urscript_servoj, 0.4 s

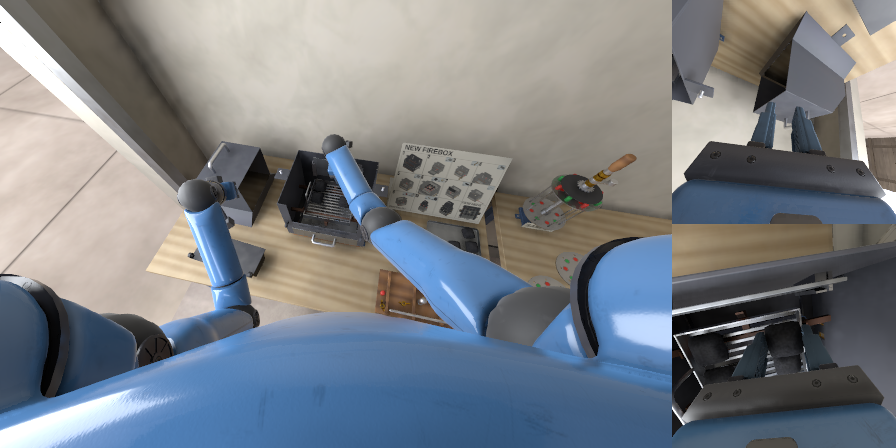R joints -18 43 49 -15 -91 -148, 670 -85 185, 11 -24 -96, -26 -94 21, 49. L joints 13 7 125 2 -91 -2, 555 316 316, 63 11 -77, -17 99 0, 26. Torso joints 718. Base. Camera 96 -4 905, 48 -3 -88, -6 -100 0
servoj([-0.3162, 0.7552, 0.8625, -0.2688, -1.5865, -2.5815]) # right
rq_move(123) # right
servoj([0.2232, 0.1165, 2.1757, 0.0325, -1.5952, -0.0378]) # left
rq_move(186) # left
set_torso([0.718])
set_base([0.000, 0.000, 0.0000])

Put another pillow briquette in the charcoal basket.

servoj([-0.3151, 0.7609, 0.8321, -0.2683, -1.5636, -2.5763]) # right
rq_move(136) # right
set_base([0.000, 0.000, -0.0001])
